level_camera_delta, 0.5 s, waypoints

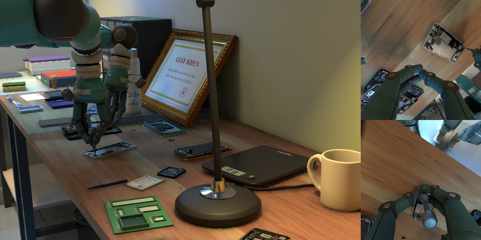R -220 332 1161, 0 100 0, -86 0 51, 3, tips 0 -10 144, 12 8 146, -12 12 145. L -202 335 1324, -20 95 -24, -33 -29 -90, 0, tips 0 4 145, 12 -4 146, -12 -5 146. Base. Camera 391, -1 25 97, 100 2 0

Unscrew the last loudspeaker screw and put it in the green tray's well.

R500497499500500500497t500520489i500490495m500479490 L500500500t500498499i500501499m500501500 B500500500
